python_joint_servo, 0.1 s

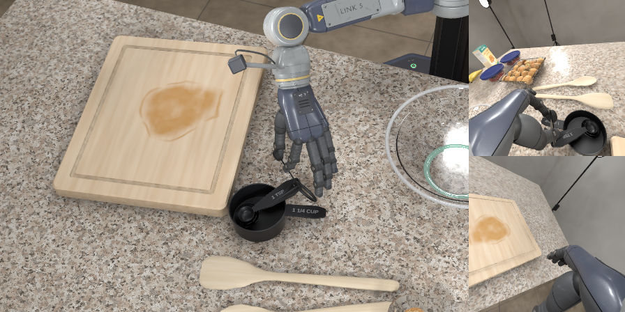R joints 6 100 -64 67 57 -97 53, 593 2 256, 0 0 -100, 100 0 0, 96, tips 15 -12 123, 21 106 124, 4 106 125, -13 107 122, -28 104 102. L joints 47 100 -95 50 60 -83 105, 633 533 146, 29 5 -96, 9 -100 -3, 54, tips 20 -31 126, 21 -60 126, 4 -139 114, -16 -134 108, -34 -118 92. Torso joints 546. Camera 905 1315 1264, -14 -59 -80, -93 36 -11
right.servo_j([0.112, 1.751, -1.123, 1.175, 0.998, -1.700, 0.925])
right.gripper.move(0.096)
right.move_thumb(0.015, -0.012, 0.123)
right.move_index(0.021, 0.106, 0.124)
right.move_middle(0.004, 0.106, 0.125)
right.move_ring(-0.013, 0.107, 0.122)
right.move_little(-0.028, 0.104, 0.102)
left.servo_j([0.822, 1.738, -1.667, 0.870, 1.048, -1.449, 1.839])
left.gripper.move(0.054)
left.move_thumb(0.020, -0.031, 0.126)
left.move_index(0.021, -0.060, 0.126)
left.move_middle(0.004, -0.139, 0.114)
left.move_ring(-0.016, -0.134, 0.108)
left.move_little(-0.034, -0.118, 0.092)
torso.move(0.546)

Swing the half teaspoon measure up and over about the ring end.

left.servo_j([0.971, 1.747, -1.666, 1.115, 1.010, -1.379, 2.027])
left.gripper.move(0.051)
left.move_thumb(0.021, -0.033, 0.125)
left.move_index(0.021, -0.057, 0.126)
left.move_ring(-0.016, -0.134, 0.109)
left.move_little(-0.035, -0.118, 0.092)
